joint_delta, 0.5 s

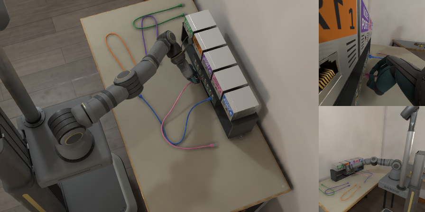R joints -13 85 51 43 74 -98 -8, 623 131 860, 60 -26 -75, -28 -95 10, 0, tips 12 34 88, 15 49 94, 6 37 52. Torso joints 549. Base. Camera 133 -627 2351, 17 42 -89, 94 -35 2

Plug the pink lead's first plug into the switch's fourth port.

R483519496443496516472501t507524481i508469470m500500500 B500500500
